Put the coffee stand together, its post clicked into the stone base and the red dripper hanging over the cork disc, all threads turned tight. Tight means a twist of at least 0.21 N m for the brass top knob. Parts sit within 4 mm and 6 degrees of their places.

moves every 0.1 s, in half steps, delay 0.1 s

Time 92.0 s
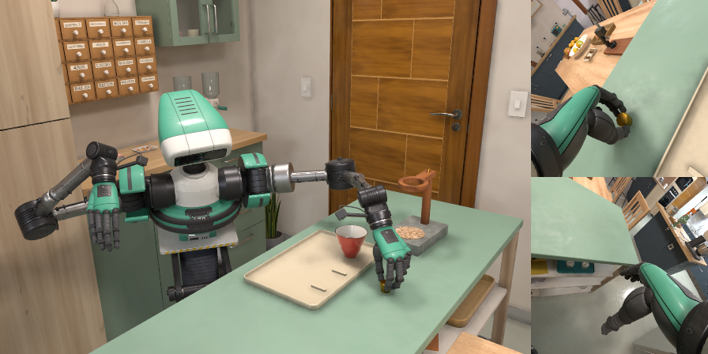C519 R399636530500600500525500403096t515488623i521606624m504606625r487607622l472604602e327640571 L570667517501600500467500594024t515477624i524437626m506437626r490460566l479461560e558629624

R500498500 Lt501482496i499506498m500506497r500500497l501500497
R500492502 L500492502t502478494i498509497m500508496
R499482504498500500500e502488502 L500478502m499509496r500500497l501499497e500496502
R499470504e499474508 L500466502498500500500i498511497m499510496r500500497l501499497e496488501
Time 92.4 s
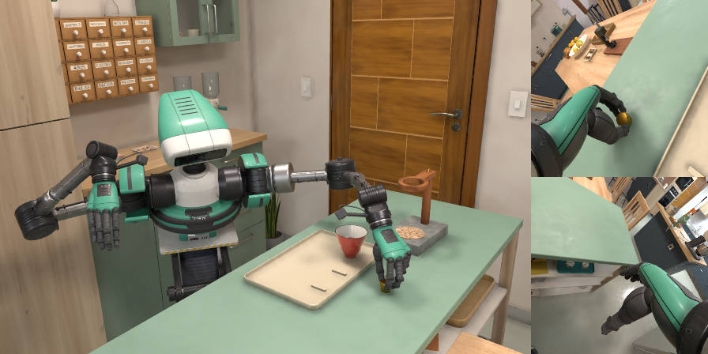C519 R399634530500600500525500403096t515488623i521606624m504606625r487607622l472604602e327639570 L570666517501600500467500595021t515473624i524437625m506437625r490460563l479461557e558629624

R497458504e498458514 L500456502r500500497e494474501
R497454504e500454512 L499450504r500500497l500500498e492470499
R500450502e503456509 L500448502r500500497l500500498e490472496
R500454500e502456511 L500452500e490468498
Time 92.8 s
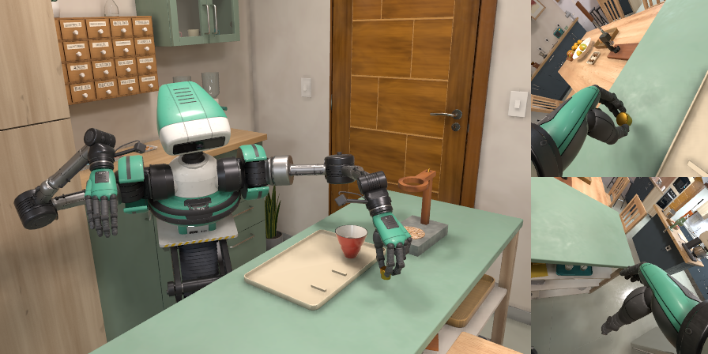C519 R398624531500600499525499403096t515488623i521606624m504606625r487607622l472604602e328629572 L570655517501600499467501594021t515473624i524437626m506438625r490460559l479460554e556624624

R500458500498500500500e500456514 L500458500r500499498l500499498e490464500
R500460502e498458514 L500460502498500500500e490464500
R500458502e498454514 L500458502e490462500
R500460500e497454516 L500460500r499499499l500499499e488462498
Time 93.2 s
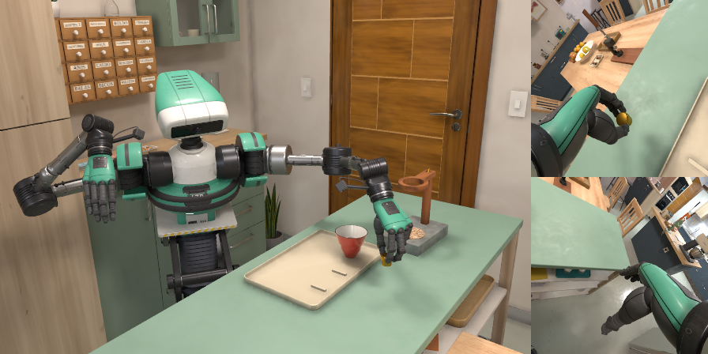C519 R398615531500600498525498403096t515488623i521606624m504606625r487607622l472604602e328620575 L570646517501600499467501595021t515473624i524437626m506438625r490459558l479459552e554616624

R500458500e498452514 L500456500e487460496
R500458500e498452514 L498456500e487458496
R500458502e498452514 L500456500500500498500r500499499e486458498
R500458500e500452512 L500458500e487460496
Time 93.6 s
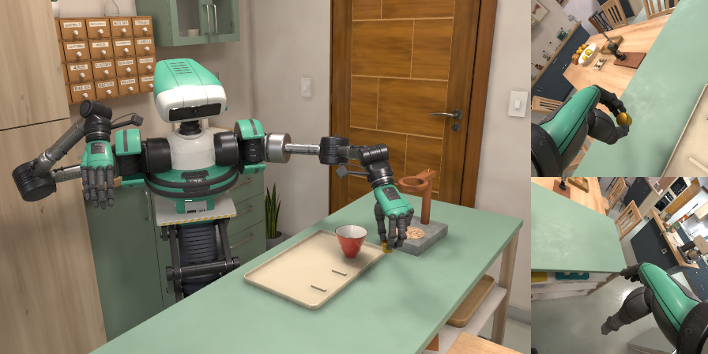C519 R398606531500600498525498403096t515488623i521606624m504606625r487607622l472604602e327609578 L570637517501600499467501595021t515473624i524437626m506438625r490458557l478459551e551607623

R500454500e500452510 L500456500e487460496
R500458500e500456510 L500458500e487462496
R500460500e500456510 L500458500e487462496
R498458500e500454510 L500458502e487462496
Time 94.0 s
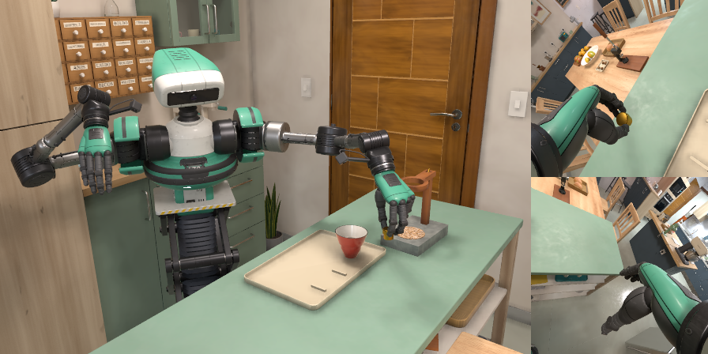C519 R398597531500600498525498403096t515488623i521606624m504606625r487607622l472604602e328600580 L570628517501600499467501594021t515473624i524437626m506438625r490458556l478459551e548599622

R498458500e500452510 L500460502e487460496
R500456500502500500500e500450510 L498458500e485458495
R500456500e501450508 L500456500e485458493
R500456498e501452508 L500456500e483458493
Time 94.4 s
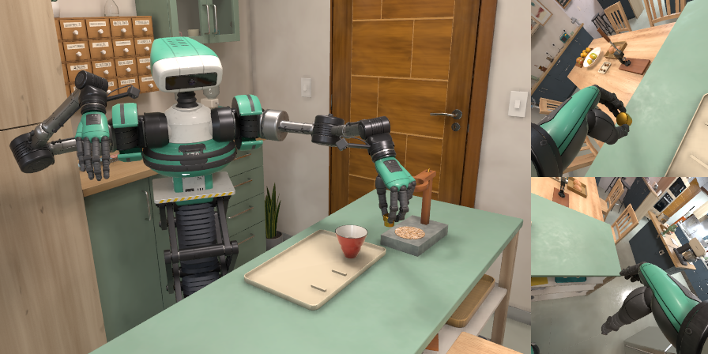C519 R398588531500600499525500403096t515488623i521606624m504606625r487607622l472604602e328589582 L570619517501600499467501595021t515473624i524437626m506438625r490458556l478459551e545590621

R500456498e501452508 L500456500e483458491
R500456500e501452508 L498456500502500500500e483458491
R500460500e499454508 L500460500e483462491
R500468500e499460508 L500466500e485470493
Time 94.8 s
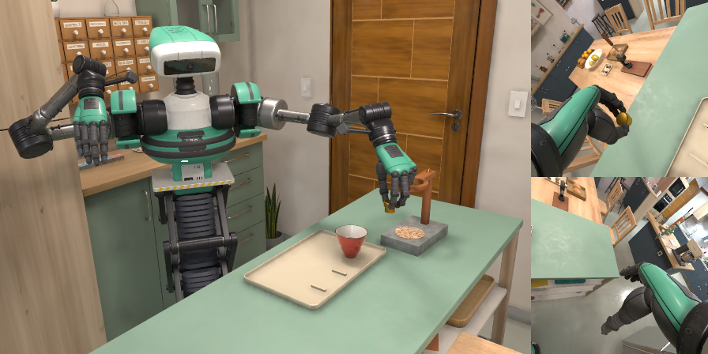C519 R398579530500600500525500403096t515488623i521606624m504606625r487607622l472604602e328579584 L570610517501600500467500594021t515473624i524437626m506438625r490458556l478459551e542581620

R500476498e496466510 L500478500e487478496
R500486500e497480506 L500488500e492488497
Re498494502 Le497500495
L500502500
